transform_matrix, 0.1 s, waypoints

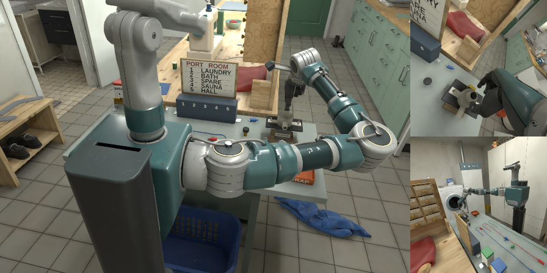R 590 -316 1055, -1 1 -100, 100 2 0, 26, tips 15 18 124, 15 75 125, 7 43 74, -10 41 66, -21 39 59. Base. Camera -380 -223 1558, 80 18 -58, 22 -97 0
matrix: -0.020 1.000 -0.005 0.590 1.000 0.020 0.010 -0.316 0.010 -0.005 -1.000 1.055; gripper: 0.026; thumb: 0.015 0.018 0.124; index: 0.015 0.075 0.125; middle: 0.007 0.043 0.074; ring: -0.010 0.041 0.066; little: -0.021 0.039 0.059
base: 0.000 0.000 0.000

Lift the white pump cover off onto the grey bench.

matrix: -0.015 1.000 0.002 0.595 1.000 0.015 0.005 -0.314 0.005 0.002 -1.000 1.035; gripper: 0.025; middle: 0.007 0.043 0.075; little: -0.021 0.040 0.059
base: 0.000 0.000 -0.001
